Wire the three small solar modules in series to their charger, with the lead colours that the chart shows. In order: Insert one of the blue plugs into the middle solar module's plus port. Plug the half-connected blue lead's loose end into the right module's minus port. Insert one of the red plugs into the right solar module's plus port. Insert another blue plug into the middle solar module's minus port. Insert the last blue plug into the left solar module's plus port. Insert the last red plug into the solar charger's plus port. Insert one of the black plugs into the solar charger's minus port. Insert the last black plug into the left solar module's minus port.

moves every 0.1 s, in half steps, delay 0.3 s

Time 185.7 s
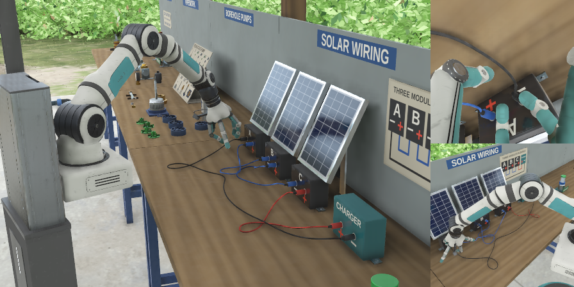C518 R509664776537592510589462525046t500469647i613463629m518526647r482525646l387463629e440555692

R431416478494500522500t500496500m503504500r497504500
R434416479493500520500t500494500m504505500r496505500
R438422482494500517500t500490500m506508500r494508500
R446430484496500514500
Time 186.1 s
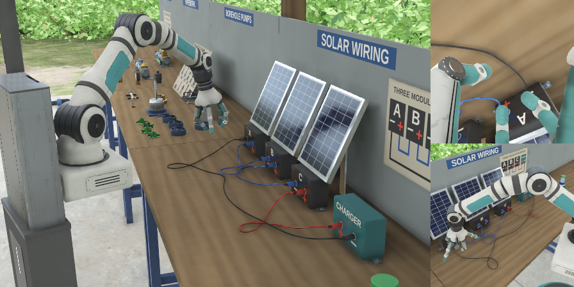C518 R493648771516599505595484527054t500465647i613463629m520528647r480528647l387463629e436546686

R461446487497502511500
R475464488498502508500
R487484493
hold
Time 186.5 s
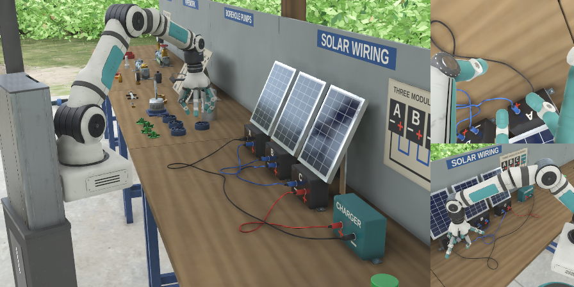C518 R480632768504600501596496527070t500456647i613463629m525535647r475535647l387463629e431539681

hold
hold
hold
hold
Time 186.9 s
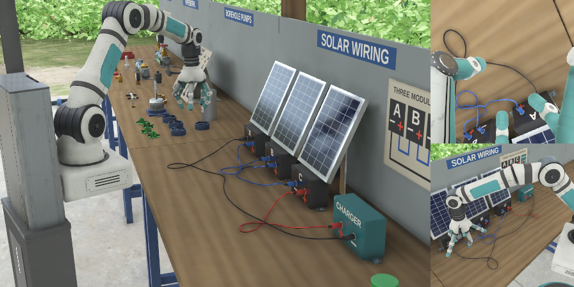C518 R476627767500600500596500526074t500455647i613463629m526536647r473536647l387463629e430537680

hold
hold
hold
hold
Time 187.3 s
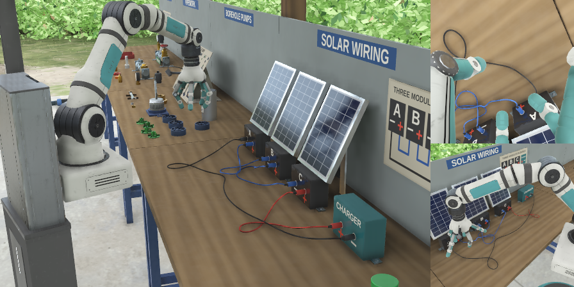C518 R476627767500600500596500526074t500455647i613463629m526536647r473536647l387463629e430537680

hold
hold
hold
hold
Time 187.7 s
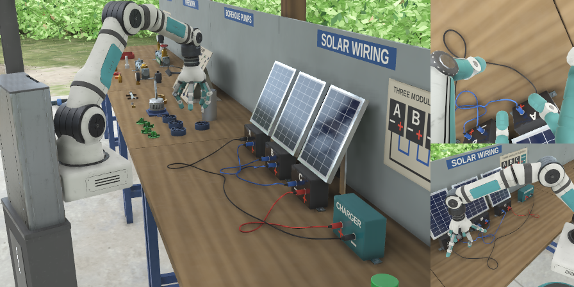C518 R476627767500600500596500526074t500455647i613463629m526536647r473536647l387463629e430537680

done
